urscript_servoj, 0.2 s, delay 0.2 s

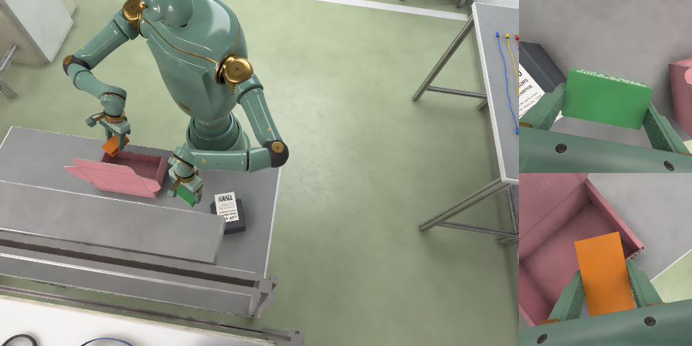R joints 77 21 -73 114 99 -130 -52, 474 -47 141, 40 0 -91, 1 -100 0, 49. L joints 84 64 -73 115 117 -112 -94, 462 312 152, 15 0 -99, 0 -100 0, 89. Torso joints 333. Base. Camera 690 747 1272, -36 -22 -91, -59 81 4
servoj([1.3495, 0.3692, -1.2717, 1.9866, 1.7259, -2.2667, -0.9049]) # right
rq_move(140) # right
servoj([1.4626, 1.1137, -1.2666, 2.0054, 2.0461, -1.9623, -1.6400]) # left
rq_move(48) # left
set_torso([0.333])
set_base([0.000, 0.000, 0.0000])

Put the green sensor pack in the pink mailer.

servoj([1.3486, 0.3695, -1.2703, 1.9855, 1.7249, -2.2656, -0.9076]) # right
rq_move(168) # right
servoj([1.4627, 1.1124, -1.2670, 2.0042, 2.0457, -1.9631, -1.6396]) # left
rq_move(74) # left
set_base([0.008, -0.088, 0.1894])
